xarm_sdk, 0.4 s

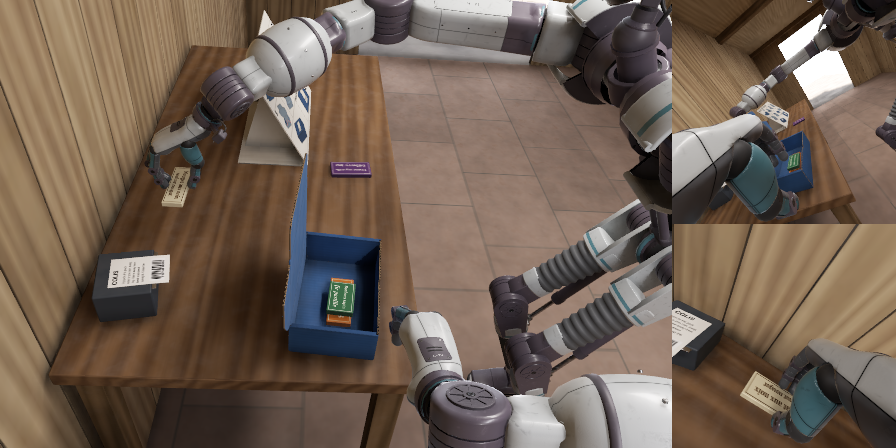R 1005 -57 899, 4 -1 -100, 100 -2 4, 38, tips 21 28 153, 30 86 155, 6 87 155. L 543 469 992, 3 -37 -93, -16 91 -37, 54, tips 21 -21 154, 30 -95 155, 6 -95 155. Base. Camera 714 922 1673, -6 -74 -67, -100 2 7
right.set_servo_cartesian([1004.9, -56.6, 899.3, 177.8, 0.7, 88.6])
right.set_gripper_position(273)
right.move_thumb(21.0, 27.7, 153.0)
right.move_index(29.5, 86.1, 154.7)
right.move_middle(6.2, 86.6, 154.6)
left.set_servo_cartesian([543.5, 468.6, 992.5, -158.0, -1.8, -170.6])
left.set_gripper_position(385)
left.move_thumb(21.1, -21.0, 153.6)
left.move_index(29.8, -95.1, 154.8)
left.move_middle(5.9, -95.4, 154.8)
base.move(0.0, 0.0, 0.0)

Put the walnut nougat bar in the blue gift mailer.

right.set_servo_cartesian([909.7, -95.1, 906.8, 178.1, 0.7, 89.4])
right.set_gripper_position(168)
right.move_thumb(24.1, 61.9, 142.1)
right.move_index(29.1, 62.1, 147.6)
right.move_middle(6.6, 73.5, 150.4)
left.set_servo_cartesian([542.9, 467.1, 993.4, -158.1, -1.7, -170.6])
left.set_gripper_position(386)
left.move_thumb(21.3, -21.5, 153.1)
left.move_index(29.7, -95.0, 154.8)
left.move_middle(5.9, -95.5, 154.8)
base.move(0.0, 0.1, 0.0)
